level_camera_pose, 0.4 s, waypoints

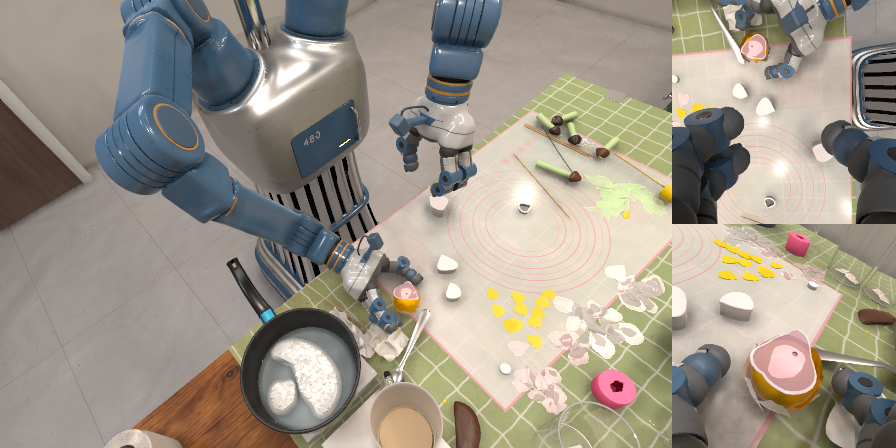R 25 650 314, 82 32 -47, -40 -28 -88, 90, tips 0 -48 116, 15 83 108, -15 46 118. L 78 458 428, -19 95 -26, -59 9 80, 50, tips 0 37 116, 15 -36 117, -15 -36 117. Camera 681, -12 80 59, 99 15 0
R506663328582532453460472412090t500500500i500500500m500500500 L520614357481595474441509580050t500500500i500500500m500500500

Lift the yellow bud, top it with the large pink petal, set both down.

R492653337582532452460473413090t500499500 Lt500499500
